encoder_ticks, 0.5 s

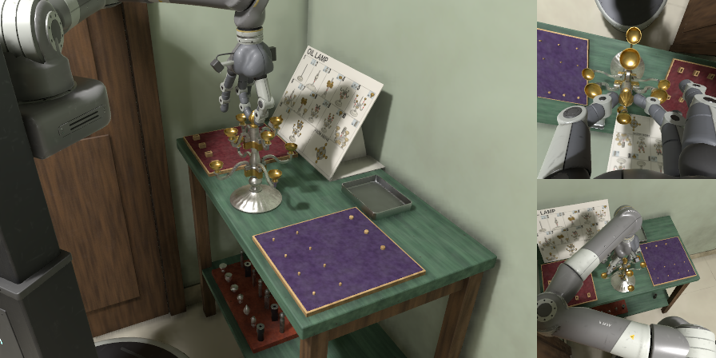R joints -28 87 -92 121 52 108 174, 442 -254 247, 0 -2 -100, 51 86 -2, 22, tips 0 -25 176, 30 95 176, 0 21 179, -30 95 176. Torso joints 915. Base. Camera -516 -772 712, 77 38 -51, 44 -90 -1
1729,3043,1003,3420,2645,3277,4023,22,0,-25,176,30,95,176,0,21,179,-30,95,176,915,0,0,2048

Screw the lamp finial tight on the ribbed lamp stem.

1730,3055,993,3420,2640,3298,4010,32,0,-30,176,30,94,176,0,26,179,-30,95,176,913,0,0,2048
